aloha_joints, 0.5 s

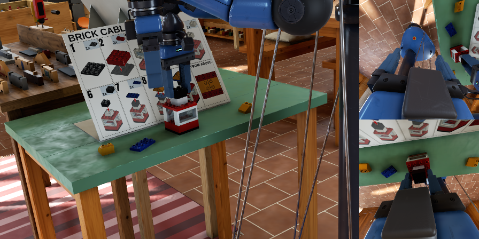R joints -40 1 97 0 -99 57, 361 17 107, 0 0 -100, -29 -96 0, 43. L joints 5 -29 142 0 -113 35, 245 230 214, 0 0 -100, 64 -77 0, 94. Torso joints 777. Base. Camera -399 967 460, 59 -73 -34, -80 -59 -10
[0.091, -0.501, 2.480, 0.003, -1.980, 0.609, 1.00, -0.696, 0.021, 1.701, -0.005, -1.723, 0.992, 0.45, 0.777, 0.000, 0.000, 0.000]

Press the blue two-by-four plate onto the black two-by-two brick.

[0.169, -0.443, 2.420, 0.003, -1.978, 0.587, 1.00, -0.712, 0.048, 1.782, -0.005, -1.828, 0.982, 0.87, 0.777, 0.000, 0.000, 0.000]
